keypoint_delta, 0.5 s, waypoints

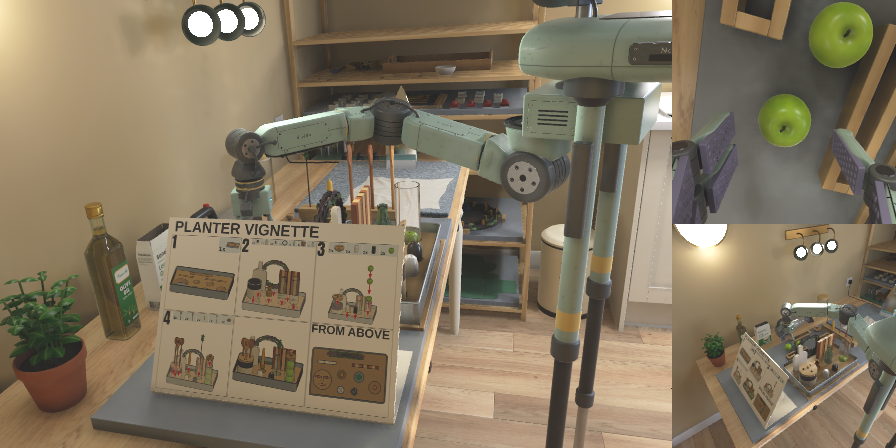R -217 522 1194, 0 100 0, 100 0 -2, 72. Base. Camera 625, -3 37 93, 100 7 0

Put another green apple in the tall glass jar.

R501548500500501504499501498 B500500500
